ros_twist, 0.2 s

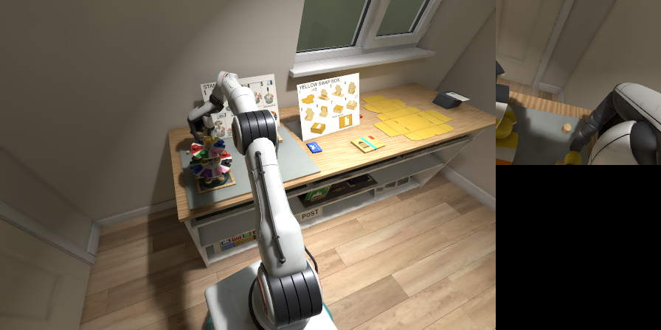R 775 -9 102, -9 5 -99, 50 87 0, 6, tips 22 45 176, 23 83 178, 9 62 101, -14 57 90, -30 56 80. Camera 16 121 688, 62 -31 -72, -44 -90 0

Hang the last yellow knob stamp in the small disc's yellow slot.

twist: {linear: {x: -0.135, y: -0.046, z: 0.159}, angular: {x: 0.00, y: 0.00, z: -0.19}}
gripper: {position: 0.000}
thumb: {thumb_x: 0.000, thumb_y: 0.000, thumb_z: 0.000}
index: {index_x: 0.000, index_y: 0.000, index_z: 0.000}
middle: {middle_x: 0.000, middle_y: 0.000, middle_z: -0.009}
ring: {ring_x: 0.000, ring_y: 0.000, ring_z: -0.010}
little: {little_x: 0.000, little_y: 0.000, little_z: -0.009}
